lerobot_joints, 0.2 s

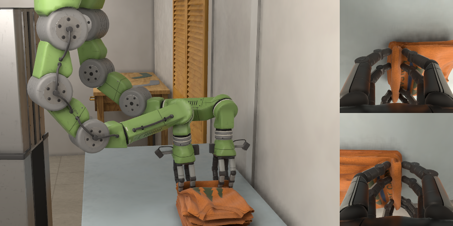R joints -31 -14 40 76 143 118 70, 415 21 856, 6 10 -99, -20 98 9, 20, tips 19 -18 146, 18 17 146, -18 18 147, -18 -18 147. L joints -14 9 35 51 151 113 -101, 545 48 853, 1 -15 -99, 20 -97 15, 19, tips 18 18 147, 18 -17 147, -18 -18 147, -18 17 146. Torso joints 789. Base. Camera 396 -1508 1425, -2 98 -21, 100 2 0
{"right_j1.pos": -31.2, "right_j2.pos": -14.2, "right_j3.pos": 40.1, "right_j4.pos": 76.3, "right_j5.pos": 143.4, "right_j6.pos": 118.1, "right_j7.pos": 70.4, "right_grip.pos": 16, "right_thumb_x.pos": 18.8, "right_thumb_y.pos": -18.2, "right_thumb_z.pos": 146.2, "right_index_x.pos": 18.4, "right_index_y.pos": 17.4, "right_index_z.pos": 146.3, "right_middle_x.pos": -18.4, "right_middle_y.pos": 17.8, "right_middle_z.pos": 146.5, "right_ring_x.pos": -18.4, "right_ring_y.pos": -17.8, "right_ring_z.pos": 146.6, "left_j1.pos": -13.7, "left_j2.pos": 8.6, "left_j3.pos": 35.0, "left_j4.pos": 51.4, "left_j5.pos": 151.2, "left_j6.pos": 112.7, "left_j7.pos": -101.2, "left_grip.pos": 15, "left_thumb_x.pos": 18.3, "left_thumb_y.pos": 17.9, "left_thumb_z.pos": 146.8, "left_index_x.pos": 18.4, "left_index_y.pos": -17.4, "left_index_z.pos": 146.6, "left_middle_x.pos": -18.4, "left_middle_y.pos": -17.5, "left_middle_z.pos": 146.6, "left_ring_x.pos": -18.4, "left_ring_y.pos": 17.1, "left_ring_z.pos": 146.4, "t1.pos": 789.3, "forward.pos": 0.0, "left.pos": 0.0, "turn_left.pos": 0.0}

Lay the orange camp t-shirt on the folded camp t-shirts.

{"right_j1.pos": -31.0, "right_j2.pos": -14.0, "right_j3.pos": 39.9, "right_j4.pos": 76.5, "right_j5.pos": 144.6, "right_j6.pos": 117.9, "right_j7.pos": 70.5, "right_grip.pos": 24, "right_thumb_x.pos": 18.8, "right_thumb_y.pos": -24.2, "right_thumb_z.pos": 146.2, "right_index_x.pos": 18.4, "right_index_y.pos": 24.4, "right_index_z.pos": 146.3, "right_middle_x.pos": -18.4, "right_middle_y.pos": 24.8, "right_middle_z.pos": 146.5, "right_ring_x.pos": -18.4, "right_ring_y.pos": -24.8, "right_ring_z.pos": 146.6, "left_j1.pos": -14.1, "left_j2.pos": 8.3, "left_j3.pos": 35.4, "left_j4.pos": 51.4, "left_j5.pos": 149.6, "left_j6.pos": 113.1, "left_j7.pos": -101.1, "left_grip.pos": 23, "left_thumb_x.pos": 18.3, "left_thumb_y.pos": 23.9, "left_thumb_z.pos": 146.8, "left_index_x.pos": 18.4, "left_index_y.pos": -24.4, "left_index_z.pos": 146.6, "left_middle_x.pos": -18.4, "left_middle_y.pos": -24.5, "left_middle_z.pos": 146.6, "left_ring_x.pos": -18.4, "left_ring_y.pos": 24.1, "left_ring_z.pos": 146.4, "t1.pos": 789.3, "forward.pos": 0.0, "left.pos": 0.0, "turn_left.pos": 0.0}
